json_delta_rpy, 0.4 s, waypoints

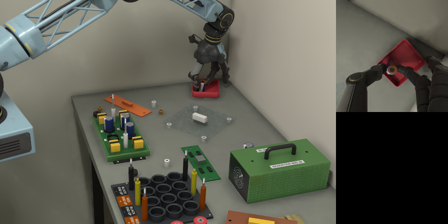R 914 201 49, -4 20 -98, 98 19 0, 22, tips 0 -25 175, 30 94 176, 0 21 177, -30 95 176. Base. Camera -180 -1329 922, 46 75 -47, 86 -52 2

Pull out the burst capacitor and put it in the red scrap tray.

{"arm": {"position": {"x": 0.2, "y": 0.3, "z": -0.3}, "rotation": {"roll": 0.0, "pitch": 0.1, "yaw": 0.0}, "grip": 0.07, "thumb": {"thumb_x": 0.0, "thumb_y": -1.2, "thumb_z": 0.0}, "index": {"index_x": 0.0, "index_y": 0.0, "index_z": -0.1}, "middle": {"middle_x": 0.0, "middle_y": 0.2, "middle_z": 1.1}, "ring": {"ring_x": 0.0, "ring_y": 0.1, "ring_z": 0.0}}, "base": {"forward": -0.1, "left": 0.0, "turn_left": 0.0}}
